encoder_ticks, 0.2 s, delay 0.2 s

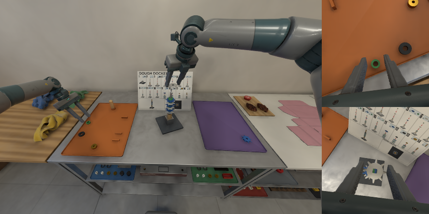R joints 115 27 -97 101 -87 75 53, 668 -45 313, 39 16 -91, 38 -93 0, 57. L joints 94 55 -114 52 -51 84 -114, 645 526 59, -11 -42 -90, -97 25 0, 42. Torso joints 703. Base. Head 1 40. Camera 142 5 588, 77 2 -64, 2 -100 0
3357,2350,949,3192,1055,2902,2652,57,3120,2668,746,2641,1469,3008,751,42,703,0,0,2048,2064,2499

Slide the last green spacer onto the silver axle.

3354,2339,950,3195,1051,2899,2667,52,3120,2668,745,2642,1466,3006,753,42,703,0,0,2048,2066,2500
